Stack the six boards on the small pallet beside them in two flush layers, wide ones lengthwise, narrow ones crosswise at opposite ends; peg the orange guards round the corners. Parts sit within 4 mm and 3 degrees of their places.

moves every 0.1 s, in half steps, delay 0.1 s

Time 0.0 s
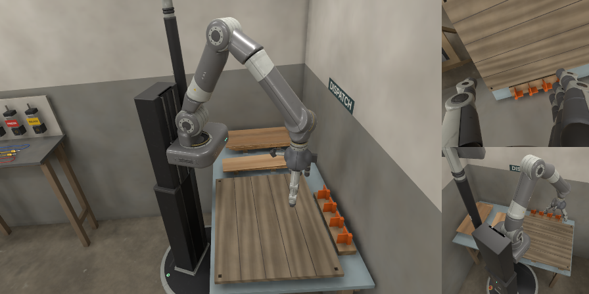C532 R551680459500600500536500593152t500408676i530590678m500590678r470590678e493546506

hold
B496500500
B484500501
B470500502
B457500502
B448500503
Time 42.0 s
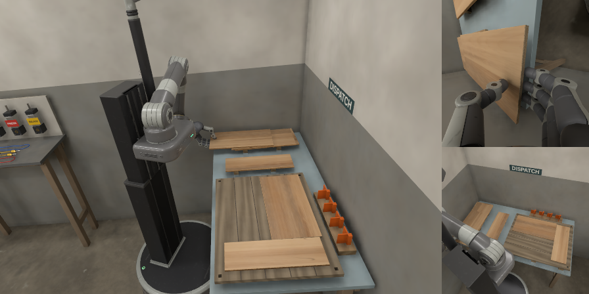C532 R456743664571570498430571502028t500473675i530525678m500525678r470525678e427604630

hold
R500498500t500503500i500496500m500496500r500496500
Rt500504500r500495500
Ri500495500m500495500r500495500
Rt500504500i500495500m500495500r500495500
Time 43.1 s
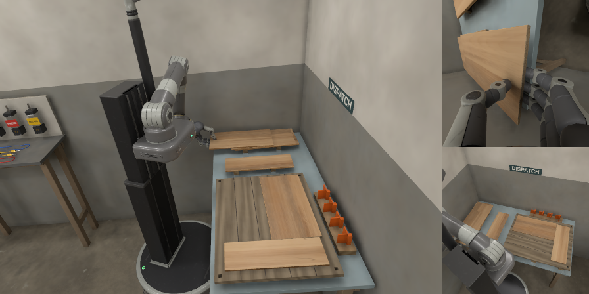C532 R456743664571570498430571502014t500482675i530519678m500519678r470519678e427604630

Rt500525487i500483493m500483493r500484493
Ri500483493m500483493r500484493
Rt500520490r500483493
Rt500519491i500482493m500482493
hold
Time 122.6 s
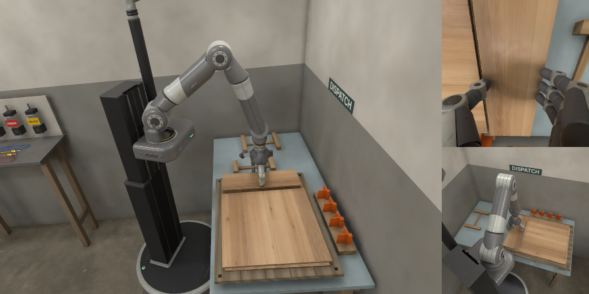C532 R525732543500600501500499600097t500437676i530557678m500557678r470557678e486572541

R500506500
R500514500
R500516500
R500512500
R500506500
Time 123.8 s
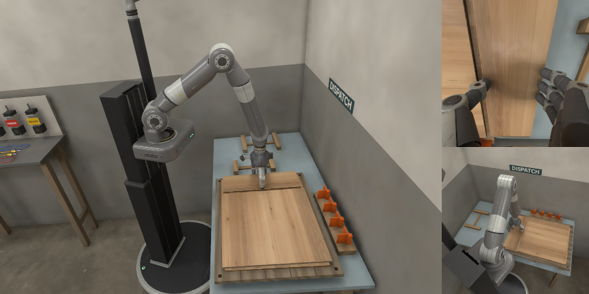C532 R526736543500600501500499600097t500438676i530558678m500558678r470558678e488575541

R499502502t500495500i500507500m500507500r500507500
Rt500495500i500505500m500505500r500506499
Rt500496500i500501500m500501500r500501500
hold
hold
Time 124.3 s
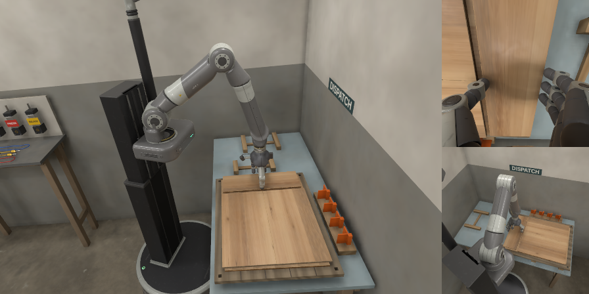C532 R526736543500600501500499600108t500433676i530564678m500564678r470565678e488575542

Rr500499500
hold
hold
R500492500t500490500i500508500m500508500r500508500
R500480500t500479498i500515500m500516500r500516500
R499460502500502500500t500473498i500524500m500524500r500524500
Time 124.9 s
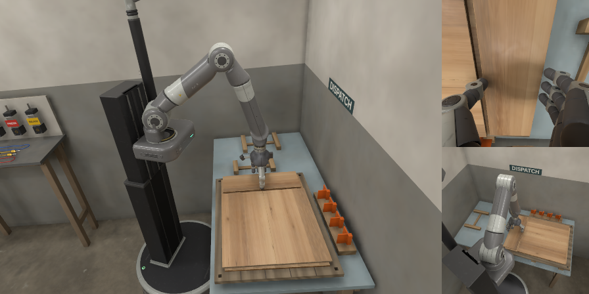C532 R526734543500600501500499600123t500425676i530571678m500571679r470571679e487573541

R499450504500510500500t500484501i500516501m500515501r500516501
R500468517501528498500t500494501i500508500m500508500r500508500
R499494526499544497500t500498501i500504500m500504500r500504500
R500508532498550496500t500499500i500503499m500503499r500503499
R499512533498554496500
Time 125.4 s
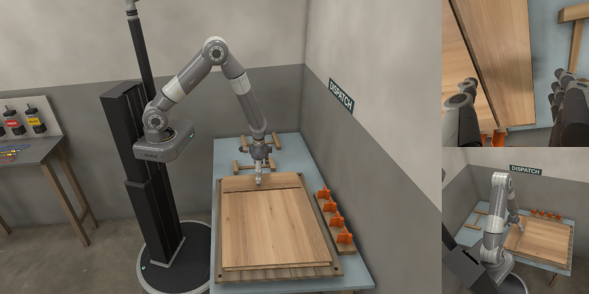C532 R526728548503600500529499596152t500408676i530590678m500590678r470590678e483569548

R497512532498554496500
R499512530498552496500
R500512532497552498500
R500512532497552498500e493516568
R497512532497552498500e489518570
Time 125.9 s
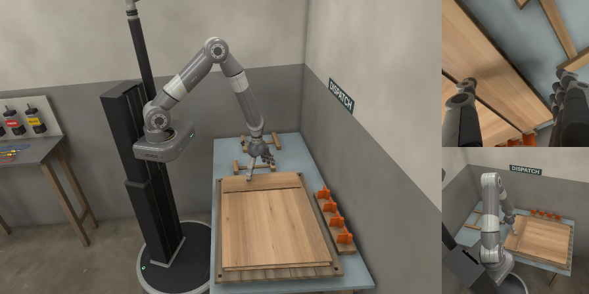C532 R525731557504600496573500568152t500407676i530590678m500590678r470590678e482572565

R497512532497552498500e485520568
R500512532497552498500e484522566
R499512530497550498500e485524565
R498510528497544498500e485524558
R500508522497536501500e487522547
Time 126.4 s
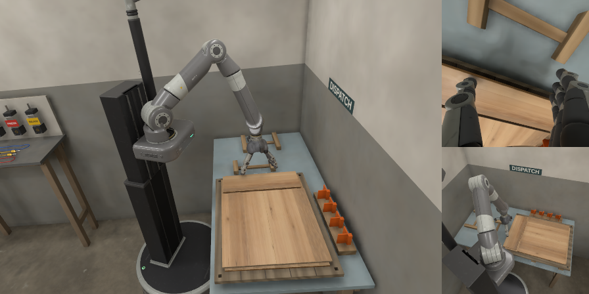C532 R525734566503600491597500526152t500407676i530590678m500590678r470590678e478578583

R500506514497524501500
R500504507498514499500
R499500504
hold
R500500500500500500500
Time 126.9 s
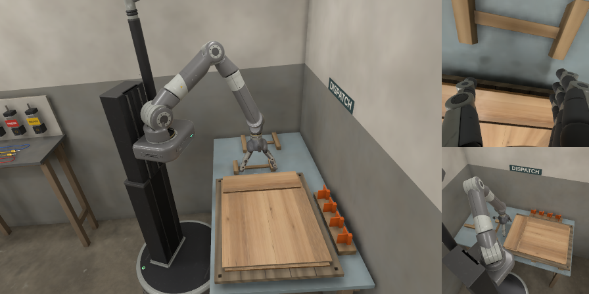C532 R525735568501599489599500513152t500407676i530590678m500590678r470590678e476581588

hold
Rm500501500
Rt500496498i500505498m500505498r500505498
Rt500487491i500514492m500514492r500514492
Rt500478484i500523486m500522486r500522486
Rt500476482i500522486m500521486r500521486
Ri500517488m500517488r500517488
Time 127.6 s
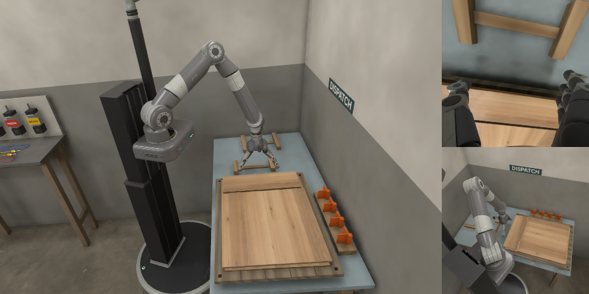C532 R525735568501599489599500513152t500390664i530610667m500609667r470609667e476581588

hold
hold
hold
R499508497
R501520496
